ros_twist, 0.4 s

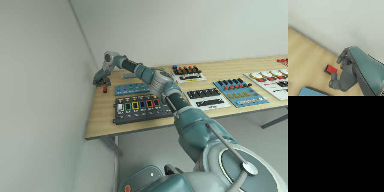R 684 19 53, -1 0 -100, 32 95 0, 16, tips 17 25 107, 17 69 107, 6 44 74, -10 40 66, -21 39 60. Base. Camera 126 -34 515, 60 -27 -76, -41 -91 0

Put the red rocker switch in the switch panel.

twist: {linear: {x: 0.016, y: 0.004, z: -0.014}, angular: {x: -0.01, y: -0.01, z: 0.00}}
gripper: {position: 0.017}
thumb: {thumb_x: 0.000, thumb_y: 0.000, thumb_z: 0.000}
index: {index_x: 0.000, index_y: 0.000, index_z: 0.000}
middle: {middle_x: 0.000, middle_y: 0.000, middle_z: 0.000}
ring: {ring_x: 0.000, ring_y: 0.000, ring_z: 0.000}
little: {little_x: 0.000, little_y: 0.000, little_z: 0.000}
cmd_vel: {linear: {x: 0.000, y: 0.000}, angular: {z: 0.000}}
